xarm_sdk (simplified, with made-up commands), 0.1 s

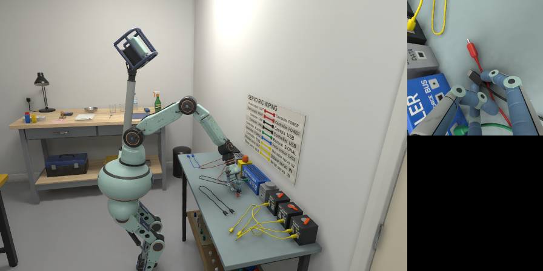R 548 -286 20, 20 -49 -85, -31 79 -53, 26, tips 0 28 102, 19 9 146, -12 6 148. Base. Camera -18 -1521 795, 25 91 -32, 97 -26 3
arm.set_servo_cartesian([548.0, -286.1, 19.7, -147.9, 0.0, -158.3])
arm.set_gripper_position(153)
arm.move_thumb(0.0, 28.2, 102.2)
arm.move_index(18.8, 9.3, 145.9)
arm.move_middle(-11.8, 6.0, 147.7)
base.move(0.0, 0.0, 0.0)

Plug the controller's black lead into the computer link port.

arm.set_servo_cartesian([548.0, -286.6, 18.2, -147.9, 0.0, -158.3])
arm.set_gripper_position(125)
arm.move_thumb(0.0, 28.1, 101.5)
arm.move_index(18.1, 11.0, 146.7)
arm.move_middle(-5.3, 4.9, 144.7)
